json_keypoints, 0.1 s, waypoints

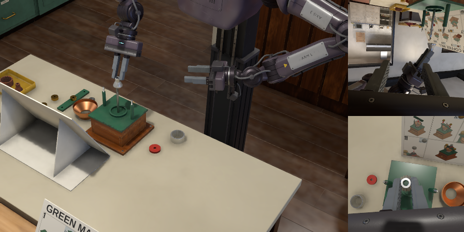R 466 -70 244, 47 17 -86, 35 -94 0, 15. L 282 80 229, 48 -87 -12, 88 48 0, 53. Base. Camera 1402 938 1200, -60 -49 -63, -65 76 3
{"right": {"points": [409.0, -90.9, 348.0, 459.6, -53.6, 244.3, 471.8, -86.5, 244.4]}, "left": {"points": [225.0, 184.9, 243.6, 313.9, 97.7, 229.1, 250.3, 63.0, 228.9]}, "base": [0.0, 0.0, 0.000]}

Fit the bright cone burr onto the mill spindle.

{"right": {"points": [404.6, -101.1, 336.6, 457.5, -70.9, 232.8, 464.5, -89.6, 232.8]}, "left": {"points": [225.8, 186.1, 242.9, 314.8, 99.0, 228.8, 251.2, 64.2, 228.4]}, "base": [-0.4, 0.3, 0.000]}
